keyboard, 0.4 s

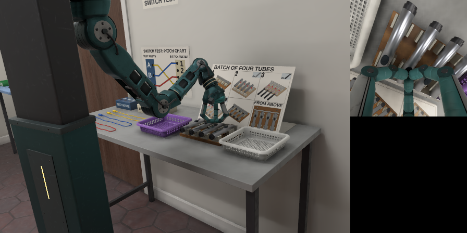R 138 399 1172, 0 100 0, -73 0 69, 4, tips 0 -11 135, 8 5 136, -9 5 136. Base. Camera 458, -2 29 96, 100 8 0

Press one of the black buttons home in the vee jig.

> d2 r40 q4 l4 z29 thumb 0 -11 0 index 10 5 -1 middle -10 6 0
